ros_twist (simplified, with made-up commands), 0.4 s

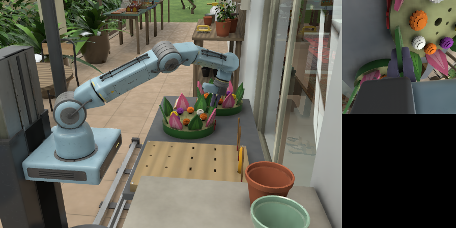R 592 341 76, -25 -8 -96, -91 -31 27, 6. Base. Camera 576 -1049 629, -12 91 -40, 99 13 -1

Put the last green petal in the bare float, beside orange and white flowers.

twist: {linear: {x: 0.000, y: 0.000, z: -0.024}, angular: {x: 0.00, y: -0.01, z: 0.00}}
gripper: {position: 0.008}
cmd_vel: {linear: {x: 0.000, y: 0.000}, angular: {z: 0.000}}
